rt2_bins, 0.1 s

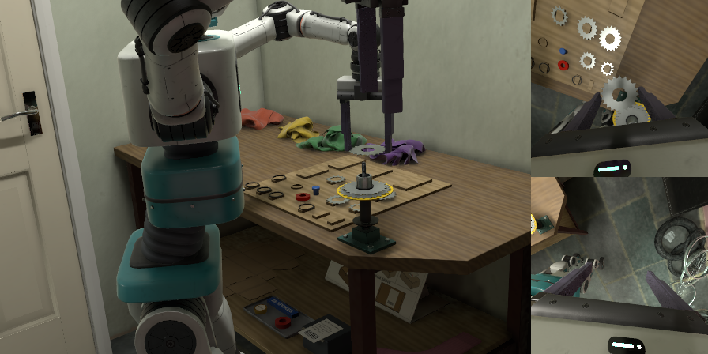R 333 -425 461, 0 0 -100, 0 -100 0, 128. L 443 203 198, 0 1 -100, 88 -47 -1, 88. Base. Camera 136 -1299 650, 4 95 -32, 99 -6 -8

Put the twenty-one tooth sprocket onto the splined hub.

0 128 128 128 128 128 128 0 123 110 134 128 128 128 98 128 128 128
